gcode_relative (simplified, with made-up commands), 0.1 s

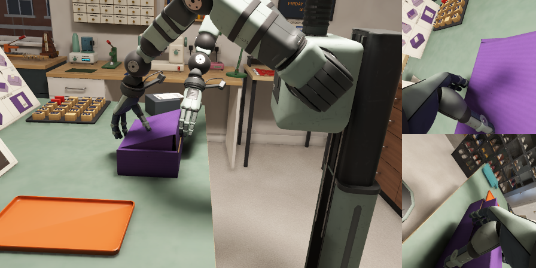R 364 -57 84, 11 -4 -99, 1 100 -4, 81, tips 13 -11 103, 17 89 104, 3 89 105, -11 88 102. L 517 19 86, -34 13 -93, -86 34 37, 81, tips 14 12 103, 17 -80 106, 3 -89 105, -11 -90 102. Base. Camera 251 923 442, 8 -93 -36, -99 -10 5

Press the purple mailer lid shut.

T1 G91 G1 X-5.1 Y-0.3 Z7.3
T2 G91 G1 X-0.4 Y0.0 Z-0.5 A0.0 B-0.3 C0.0 S69.0
